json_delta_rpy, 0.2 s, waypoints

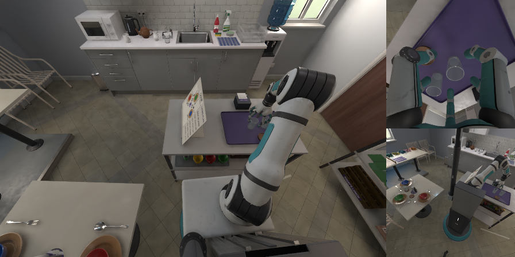R 556 -320 252, 0 0 -100, 98 -18 0, 94, tips 0 -55 146, 53 -17 146, 32 44 147, -33 44 146, -52 -17 147. Base. Head -5 54. Camera 15 179 947, 58 -5 -81, -9 -100 0

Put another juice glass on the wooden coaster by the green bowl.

{"arm": {"position": {"x": 22.2, "y": -12.3, "z": -0.1}, "rotation": {"roll": 0.0, "pitch": 0.1, "yaw": 1.0}, "grip": 0.54, "thumb": {"thumb_x": 0.0, "thumb_y": 5.0, "thumb_z": 0.0}, "index": {"index_x": -5.0, "index_y": 2.0, "index_z": 0.0}, "middle": {"middle_x": -3.0, "middle_y": -4.0, "middle_z": 0.0}, "ring": {"ring_x": 3.0, "ring_y": -4.0, "ring_z": 0.0}, "little": {"little_x": 5.0, "little_y": 2.0, "little_z": 0.0}}, "base": {"forward": -0.2, "left": 0.2, "turn_left": 0.0}}
